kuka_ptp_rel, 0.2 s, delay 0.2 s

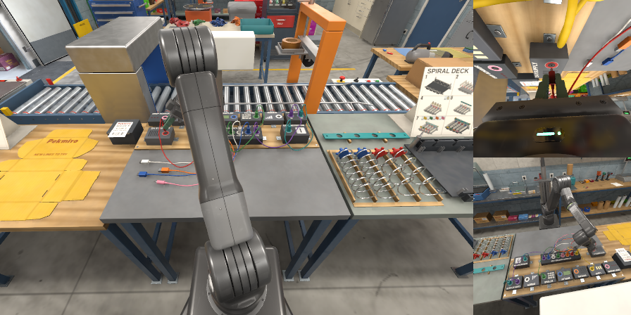R joints -19 48 59 44 71 84, 617 301 942, -13 65 -75, -98 -19 0, 13. Torso joints 408. Base. Head 0 45. Camera -87 1 1452, 71 0 -71, 0 -100 0

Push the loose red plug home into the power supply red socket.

PTP_REL {A1 -0.02, A2 0.65, A3 0.06, A4 0.17, A5 -0.51, A6 -0.51}
GRIP(0.0)
